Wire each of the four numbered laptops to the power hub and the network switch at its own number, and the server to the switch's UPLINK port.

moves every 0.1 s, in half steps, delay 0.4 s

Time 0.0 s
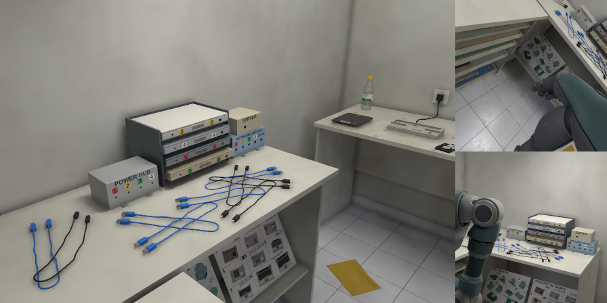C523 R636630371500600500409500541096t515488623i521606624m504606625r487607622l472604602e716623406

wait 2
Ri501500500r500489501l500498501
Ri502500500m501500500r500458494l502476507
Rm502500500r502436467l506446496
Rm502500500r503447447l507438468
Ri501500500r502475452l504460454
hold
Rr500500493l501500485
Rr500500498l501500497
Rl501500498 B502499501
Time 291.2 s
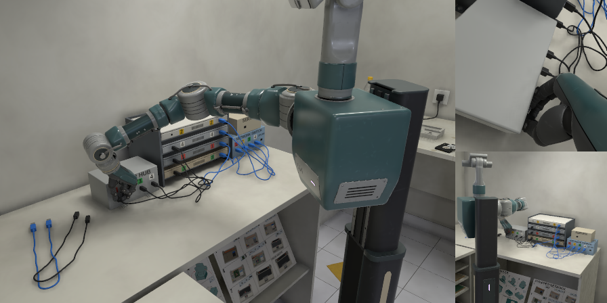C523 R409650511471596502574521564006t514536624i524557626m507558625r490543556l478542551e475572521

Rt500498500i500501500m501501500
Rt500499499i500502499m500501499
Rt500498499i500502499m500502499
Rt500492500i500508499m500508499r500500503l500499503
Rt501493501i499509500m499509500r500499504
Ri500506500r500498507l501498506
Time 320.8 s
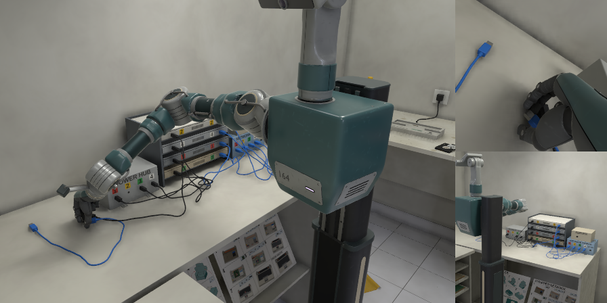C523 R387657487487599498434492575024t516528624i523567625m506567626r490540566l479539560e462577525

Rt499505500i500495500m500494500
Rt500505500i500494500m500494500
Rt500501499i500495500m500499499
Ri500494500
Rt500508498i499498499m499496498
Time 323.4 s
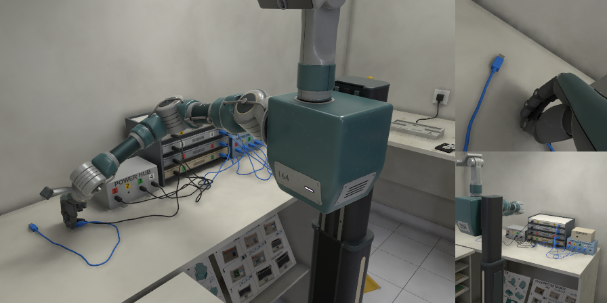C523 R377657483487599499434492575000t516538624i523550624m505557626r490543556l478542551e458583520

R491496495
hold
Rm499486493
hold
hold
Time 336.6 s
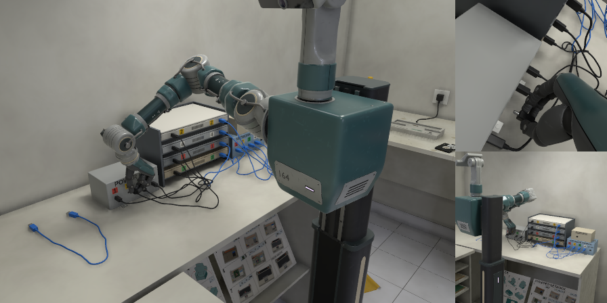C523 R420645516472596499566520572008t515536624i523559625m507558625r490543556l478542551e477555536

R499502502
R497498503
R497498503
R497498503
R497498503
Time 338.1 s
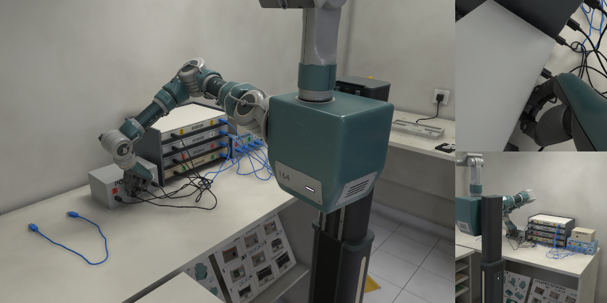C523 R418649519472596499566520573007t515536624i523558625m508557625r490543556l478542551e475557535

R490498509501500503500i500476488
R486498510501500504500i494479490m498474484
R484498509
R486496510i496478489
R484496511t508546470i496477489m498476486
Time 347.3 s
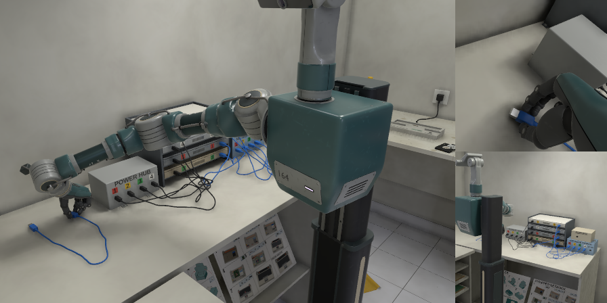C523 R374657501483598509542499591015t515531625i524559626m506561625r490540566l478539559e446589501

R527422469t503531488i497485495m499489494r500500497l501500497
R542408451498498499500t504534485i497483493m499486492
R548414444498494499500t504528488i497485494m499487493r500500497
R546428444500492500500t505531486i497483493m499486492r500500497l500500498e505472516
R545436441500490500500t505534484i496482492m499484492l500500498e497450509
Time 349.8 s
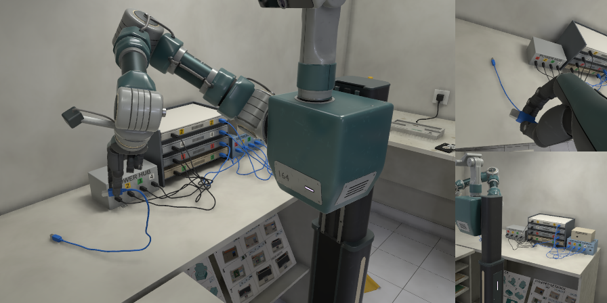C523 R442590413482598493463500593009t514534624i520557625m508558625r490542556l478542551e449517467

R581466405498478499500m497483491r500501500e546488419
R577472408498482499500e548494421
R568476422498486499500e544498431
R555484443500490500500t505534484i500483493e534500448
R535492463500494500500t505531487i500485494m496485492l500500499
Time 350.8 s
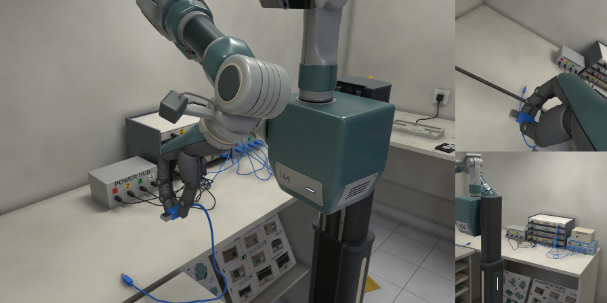C523 R479574367486598487432500573009t514534624i524557625m509558625r490543556l478542551e474504426

hold
hold
hold
hold
hold
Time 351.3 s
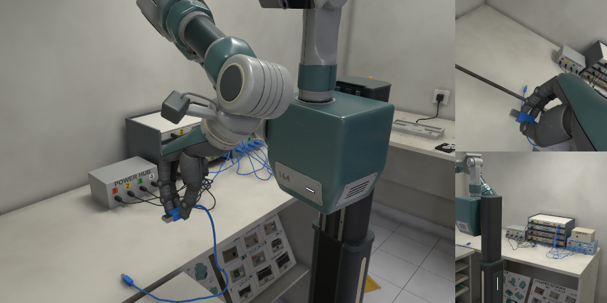C523 R479574367486598487432500573009t514533625i524557626m506558625r490543556l478542550e474504426

hold
hold
R484496511
R460492525
R435490544500498500500t505527490
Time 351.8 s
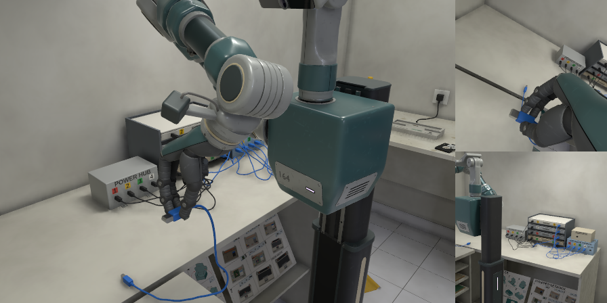C523 R479574367486598487432500573009t514533625i524557626m506558625r490543556l478542550e474504426

R417488559500496500500
R409488569500496500500e471488592
R408490574500494500500e481484599
R413488578499492502500t504528488i498487495m499487493e474500603
R413490578501492503500t505532486i497485494m499485492e468518603
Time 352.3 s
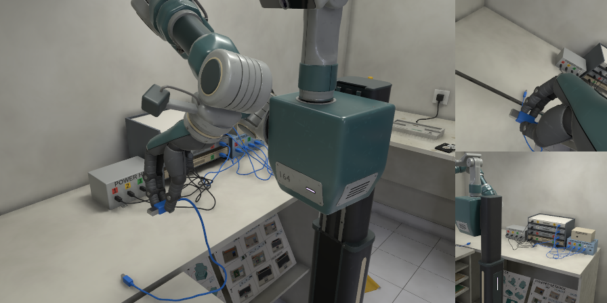C523 R471573372486598487431500573009t514533625i524557626m506558625r490543556l478542550e469504433

R412492580502494501500t505535483i497484493m499484491e470526602
R416494581502494501500t506536482m498483490e476530604
R426494583502494501500i497483493m497482490e480536599
R438496578501494503500i496485493m495480488e480544592
R456496563
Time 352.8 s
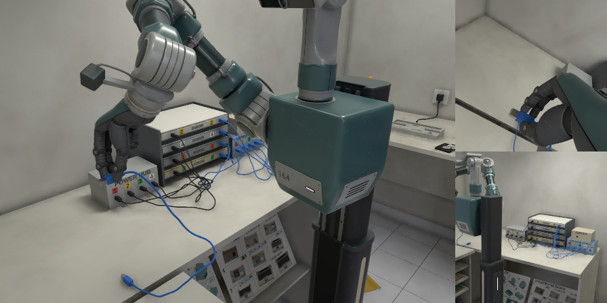C523 R446570392488598486427501568009t515534625i524557626m507558625r490543556l478542550e461504460

R473498544i495486494m499483491
R489498520500500500500t504533485m500487493
Rt502526489i497487495m501492496
Rt500525489i495483494m504491496
hold
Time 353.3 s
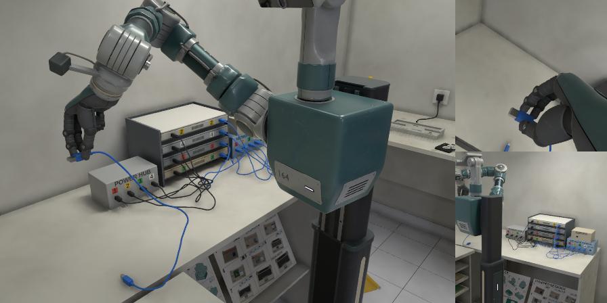C523 R427569413488598485423501564009t516534625i525558626m505557624r490543556l478542550e456514485

hold
hold
hold
hold
hold
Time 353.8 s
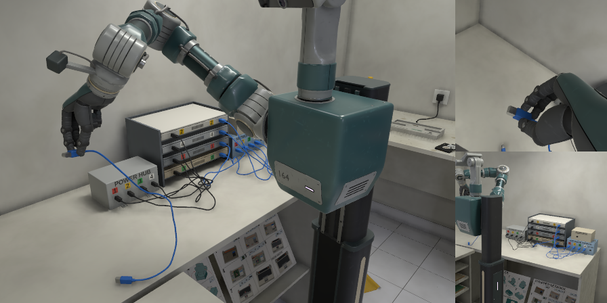C523 R425569416489598485423501564007t519536624i524560626m505558625r490543556l478542550e455515488

hold
hold
hold
B499500497
B495501488
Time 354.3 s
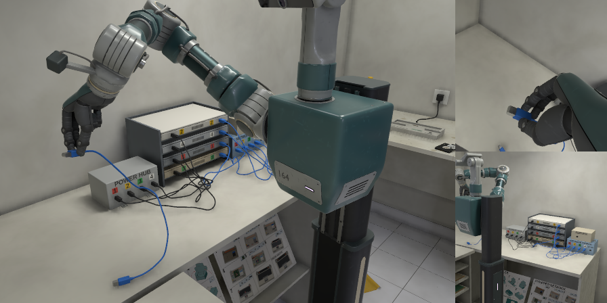C523 R425569416488598485423501564007t519536624i524560627m505558625r490543556l478542550e455515488

R504498501 B489502474
B483503459
B478504446
B474506437
B472507431
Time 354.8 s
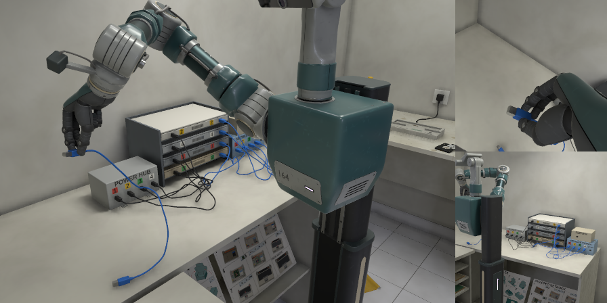C523 R425569418488598486424501565007t519536624i524560627m505558625r490543556l478542550e457515490

B471507428
B471507427
B472506430
B474506436
B478505445
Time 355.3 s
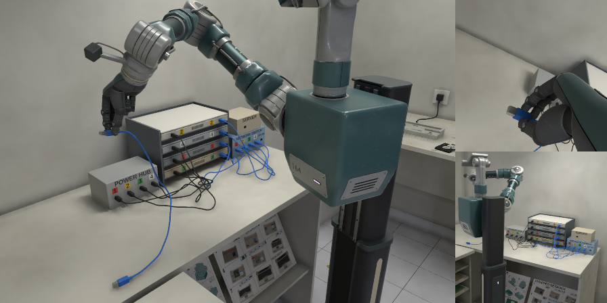C523 R436569449486598488439501579007t519536624i524560627m505558625r490543556l478542550e481515513

R501500496 B483504456
B488502469
B493501484
B497499493
B497496488
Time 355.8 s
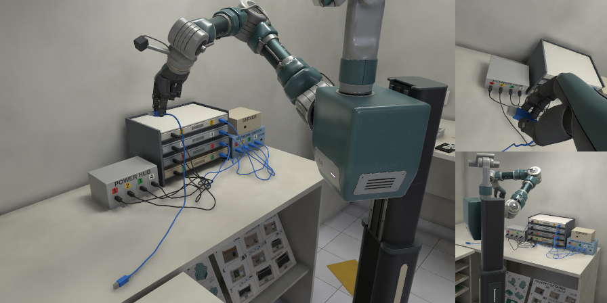C523 R457569483483598492461501592007t519536624i524560627m505558625r490543556l478542550e517515533

B492492473
B486487458
B482484446
B479481436
B477480430
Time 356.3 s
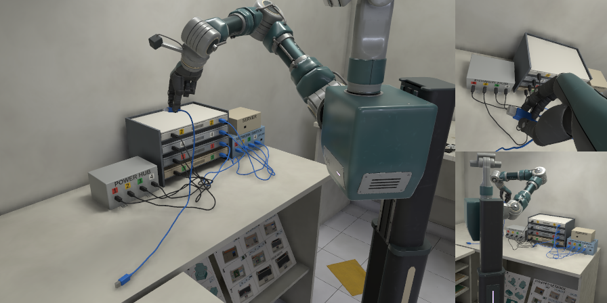C523 R463569492483598493468501595007t519536624i524560627m505558625r490543556l478542550e527515538

B476479427
B476479427
B476480429
B478481435
B481484443
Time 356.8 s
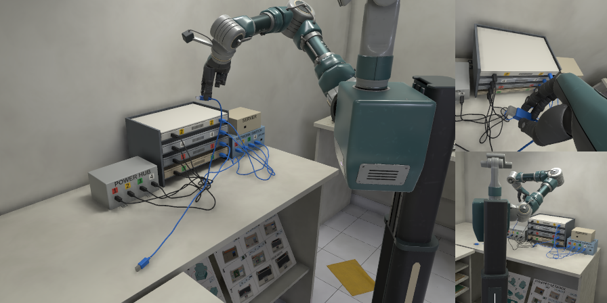C523 R486569526481598497488501599007t519536624i524560627m505558625r490543556l478542550e558515558

B486487454
B490491467
B494494481
hold
hold
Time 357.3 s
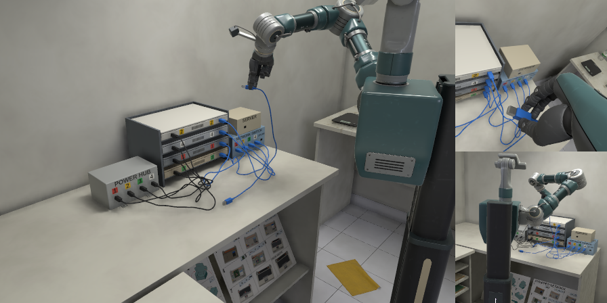C523 R523569559481598502514501599007t519536624i524560627m505558625r490543556l478542550e600515571

hold
hold
hold
hold
hold
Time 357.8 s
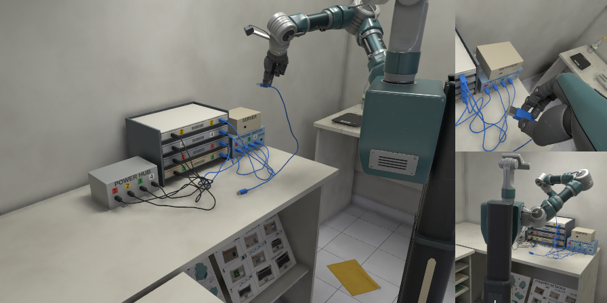C523 R533569565482598503520501598007t519536624i524560627m505558625r490543556l478542550e611515573

hold
hold
hold
hold
hold
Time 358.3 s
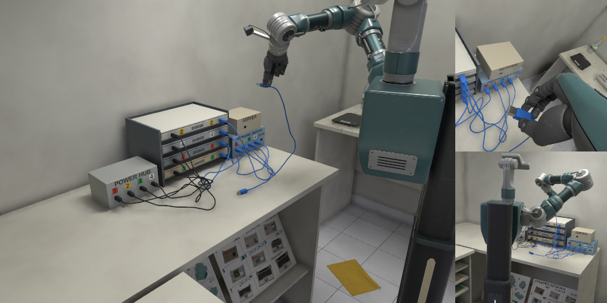C523 R533569565482598503520501598007t519536624i524560627m505558625r490543556l478542550e611515573

hold
hold
R515512505t499523491i497483494m500490495
R530528517t499521492i497484495m500490496
R547546530500502500500t499520492i498485495m500491496
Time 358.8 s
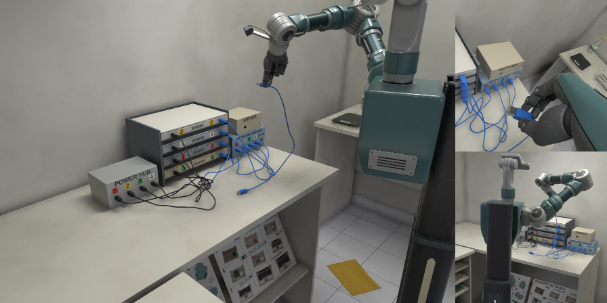C523 R533569565482598503520501598007t519536624i524560627m505558625r490543556l478542550e611515573

R557562536500506500500
R561574537500510500500t499520492
R559580539500514500500t499520493
R554584539501518498500e540572530
R550586540501522498500e535576527
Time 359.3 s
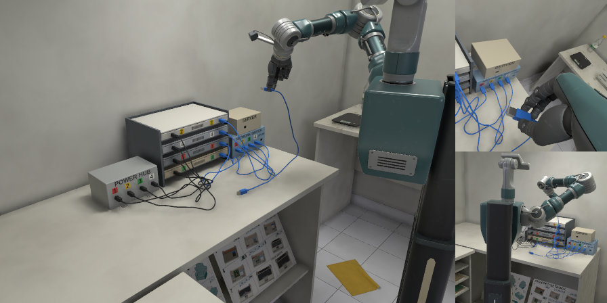C523 R539575569482598503521501598008t519535624i524559627m505557625r490543556l478542550e617520577

R545588541503524499500t499520493e532578523
R540588543502524501500e530578518
R536590544500524500500e523578514
R530590544500524500500e514564509
R523592546502524501500e504546506
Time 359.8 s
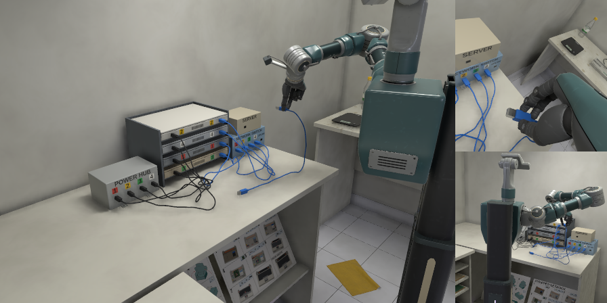C523 R554597581482598505534501594008t518535625i526558626m505557625r490543556l478542550e628538585

R516592546502524501500t499521492e496538505
R510594546500522500500t500524491i496486495m500490496e484538505
R504594546500520500500t500526489i496485494m500489495e471532505
R496588543502518501500t501527489i495484494e466528506
R490580537502514501500m500488494e462532506
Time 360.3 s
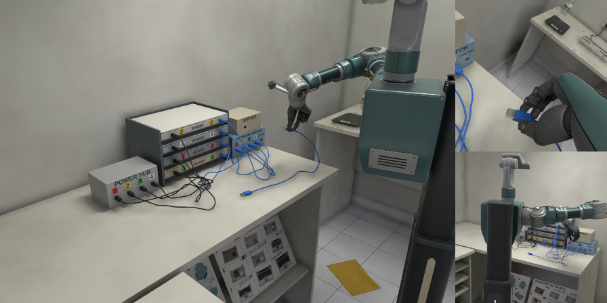C523 R563622594484598510555501584008t518535625i526558626m505557625r490543556l478542550e633555588

R489566528500508500500e465524503
R490554516500506500500
R496536507
R498522499t500523491i498484494m500490495
R501514496t499519493i498486495m501492496
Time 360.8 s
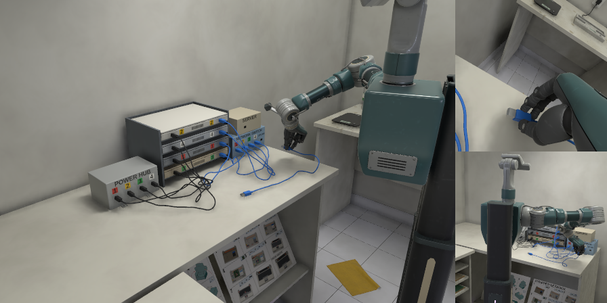C523 R563647606487598512569500573008t518535625i524559627m505557625r490543556l478542550e625564590

R501510498
R501504498i496487495
hold
Rt500523492i496486495m499490496
Rt499520492i497487495m499491496
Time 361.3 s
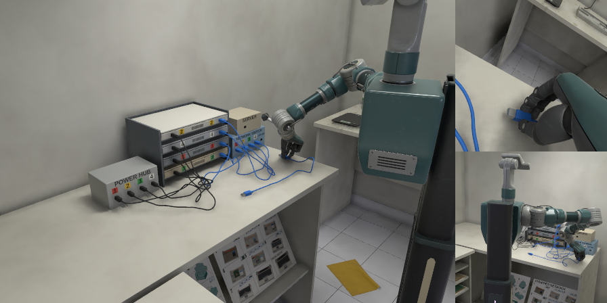C523 R562657609487598513571500571008t518535625i525558627m505557625r490543556l478542550e619567590

Rt499520493
R501500498t499514495i498492497m500495498r500499502l501499502
Rt498502498i499502498m501503499r500499504l501497504
Rt498494499i500508499m501508500r500497507l501498506
Rt498492499i500508499m501509500r500498508l501498507
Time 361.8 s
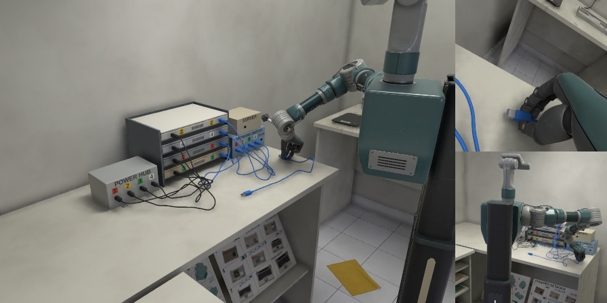C523 R562658609487598513571500571008t517535625i525558627m506558625r490543556l478542550e619567590

Rt499492500i499508500m500508501
R501498496t499496500i499503500m500503500r500500502
Rr500500501l500500501
Rm500499500
Ri500499500
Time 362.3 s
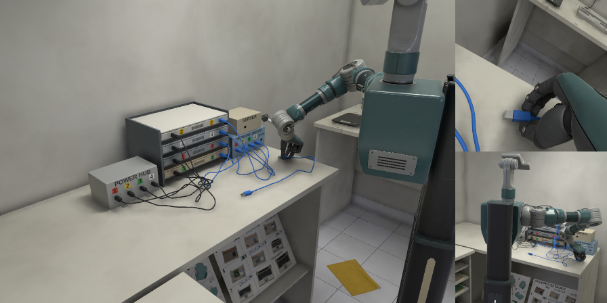C523 R562658609487598513571500571019t515531624i525564625m506564625r490540563l479539556e619567590

hold
hold
hold
hold
R499498496
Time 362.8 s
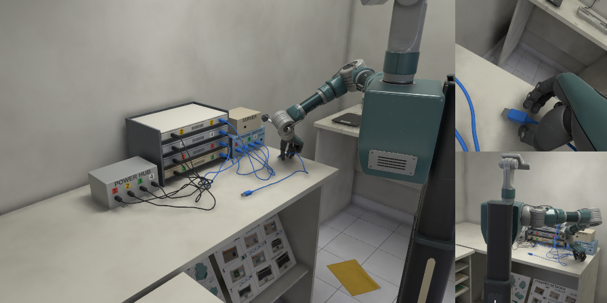C523 R562658609487598513571500571025t514526624i524566625m506567625r490540566l479539559e619567590

hold
hold
R501498498
hold
hold
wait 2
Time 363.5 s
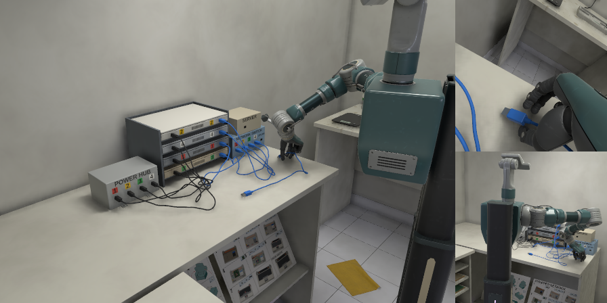C523 R561658609487598513571500571025t514526624i524566625m506567625r490540566l479539559e619567590

hold
hold
R496496494501504490500
R489492490503510478500
R479490489502512469500
R475488492501514466500
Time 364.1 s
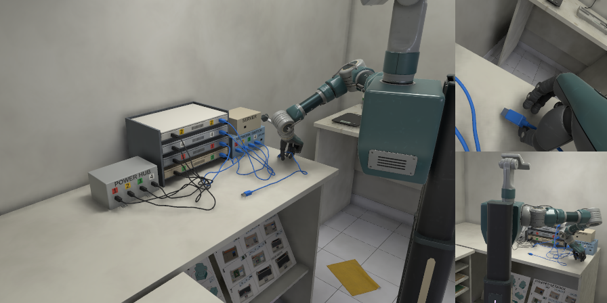C523 R561658609487598513571500571025t514526624i524566625m506567625r490540566l479539559e619567590

R475488500497514465500
R478490508494514468500
R484492511493512477500
R490494511494508485500
R496496505498504493500
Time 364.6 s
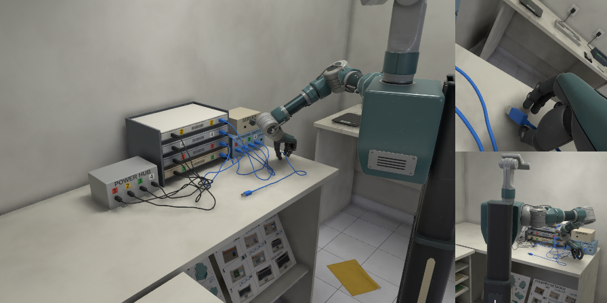C523 R558656608512598514575482564025t514526624i524566625m506567625r490540566l479539559e604568589

hold
hold
hold
hold
R501488496501502504500
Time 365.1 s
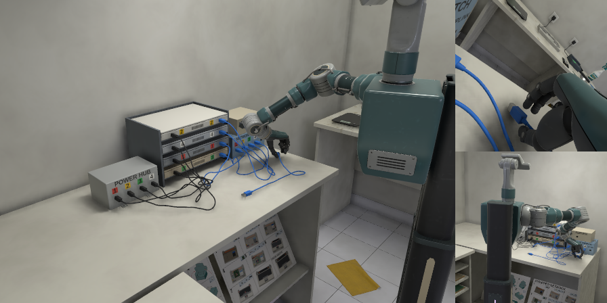C523 R555654610529596507576473559025t514526624i524566625m506567625r490540566l479539559e591570585

R501476492501506509500
R502466488506514521500
R503462484509520535500
R505464479512526540500
R504466474513526538500
R502474475512520527500
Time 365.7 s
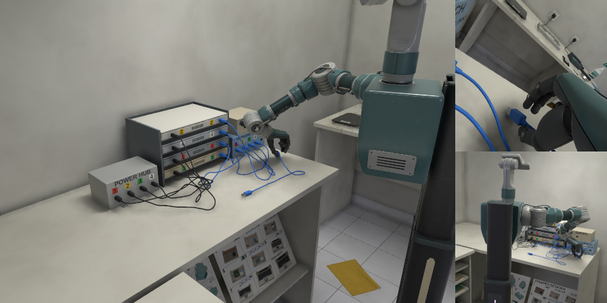C523 R555652610526596507578475557025t514526624i524566625m506567625r490540566l479539559e592569586

R500482481507514517500
R499492489504508508500
R501496496501502503500
hold
hold
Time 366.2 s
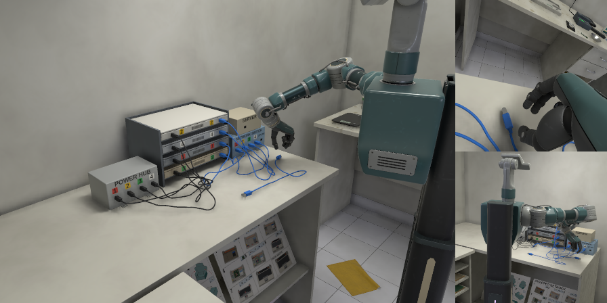C523 R555644605497599516593497538025t514526624i524566625m506567625r490540566l479539559e606565589

R497502501499510504500t501499500i500502500m500502500
R494506506496520511500
R493510508496532518500e506502500
R495512509496542524500e510502501
R495514509497548527500
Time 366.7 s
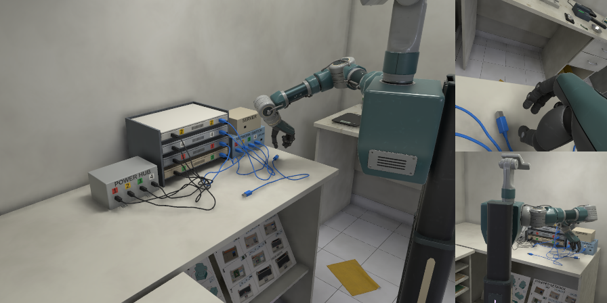C523 R554643604494598517594500535025t514526624i524566625m506567625r490540566l479539559e608565589

R498516506499550529500
R499518504502550530500
R499520502505550529500
R498524499506544525500
R498530499506534519500
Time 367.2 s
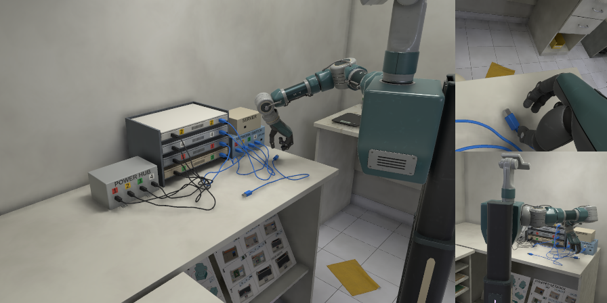C523 R552646607482597518598518503028t515525624i524568625m506569625r490540566l479539559e610566590

R498528499503518509500
R501522498501506503500
R499516497
R501510496
hold
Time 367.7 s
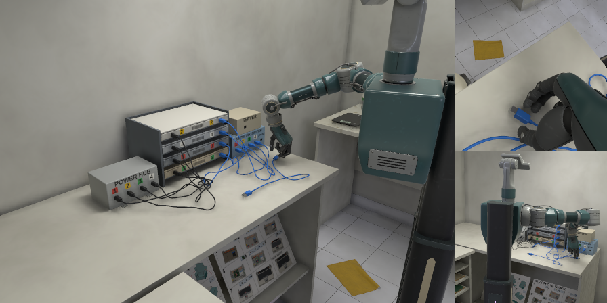C523 R551652609470590533584541465028t515525624i524568625m506569625r490540566l479539559e616569590

hold
hold
Rt500501500i500498500m500498500
R501500498t500507500i500495500m500496500
Rt500509500m500496500
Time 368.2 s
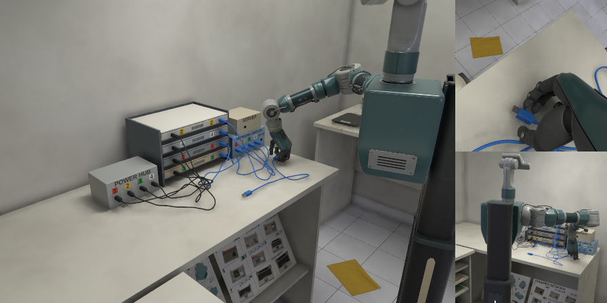C523 R551656609470589534583542463028t515525624i524568625m506568625r490540566l479539559e615571590

R501500498t500503500i500495500m500496500
Rt500502500i500495500m500496500
Rt500502500m500496500
Rt500501500i500499500m500499500
Rt500508498i499497499m500497499r500500498l500500499
Rt499500500i500499500m500500501r500500501l501500500
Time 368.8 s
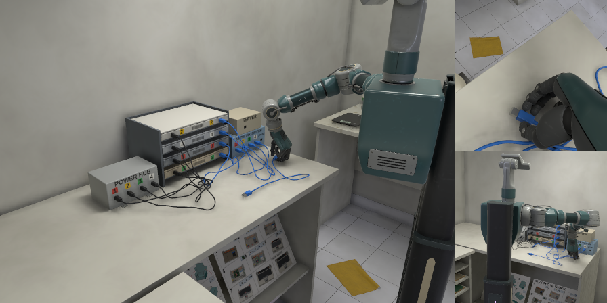C523 R551657609470589534583542463016t515532624i524563625m506564625r490540566l479539559e615571590

Rt500505499i499496499m500497499r500500499
Rt500503499m500497499r500501498l500501499
Rt501506498i499496499m500496498r500500497l500500498
R501500498t500498501i500501501m500500501r500500501l500500501
Rt500503500i500499500m500498500r500500501l501500500
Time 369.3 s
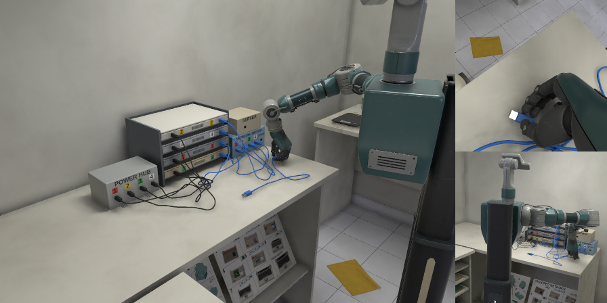C523 R551657609470589534583542463009t515536623i523559625m506560625r490540565l479539559e615571590

R501500496t501509497i500496498m499496498r500501498l500501498
R501500496t500496501i501503500m500502500r500500501l500500501
R501502498t499494502m500503501
R501504498t499491503m500504502r500500502
Rt499493502i500502501r500500501
